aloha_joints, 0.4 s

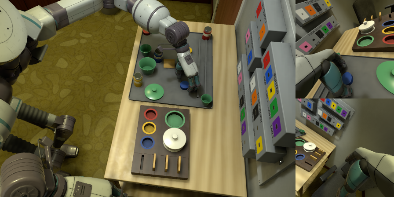R joints 44 104 19 127 -87 74 -138, 576 -395 321, 0 0 -100, 100 0 0, 119, tips 21 -14 152, 30 130 154, 6 130 155. L joints 115 57 -80 97 89 -55 -7, 814 241 45, 0 -1 -100, -70 71 0, 70, tips 21 -13 153, 33 -102 155, 9 -103 155. Torso joints 281. Base. Camera 727 -524 1060, -7 54 -84, 99 12 -1
[2.004, 0.992, -1.389, 1.692, 1.551, -0.958, -0.130, 0.59, 0.021, -0.013, 0.153, 0.033, -0.102, 0.155, 0.009, -0.103, 0.155, 0.765, 1.809, 0.325, 2.213, -1.521, 1.289, -2.408, 1.00, 0.021, -0.014, 0.152, 0.030, 0.130, 0.154, 0.006, 0.130, 0.155, 0.281, 0.000, 0.000, 0.000]

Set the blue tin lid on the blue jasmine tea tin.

[1.978, 0.990, -1.391, 1.689, 1.537, -0.937, -0.134, 0.47, 0.021, -0.020, 0.153, 0.033, -0.095, 0.155, 0.009, -0.095, 0.155, 0.765, 1.808, 0.325, 2.214, -1.521, 1.290, -2.409, 1.00, 0.021, -0.014, 0.152, 0.030, 0.130, 0.154, 0.006, 0.130, 0.155, 0.281, 0.000, 0.000, 0.000]
